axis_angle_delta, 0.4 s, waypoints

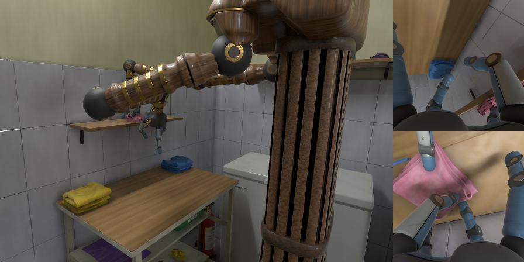R 890 -28 439, 0 0 -100, 88 47 0, 2, tips 0 -11 181, 121 0 175, 0 10 183, -120 0 175. L 697 -10 332, 48 -22 -85, 42 91 0, 40, tips 0 29 179, 145 0 159, 0 -30 179, -145 0 158. Base. Camera -251 897 592, 56 -81 -17, -82 -58 3

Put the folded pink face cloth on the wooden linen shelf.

right position: 0.1 0.0 0.2; gripper: 0.0; thumb: 0.0 1.2 -0.7; index: -0.5 0.0 0.2; middle: 0.0 -2.0 -1.1; ring: 0.4 0.0 0.2
left position: 0.0 0.0 -0.2; rotation: 0.41 0.91 0.01 1.0; index: 0.1 0.0 -0.1; middle: 0.0 -0.1 -0.1; ring: 0.7 0.1 0.5
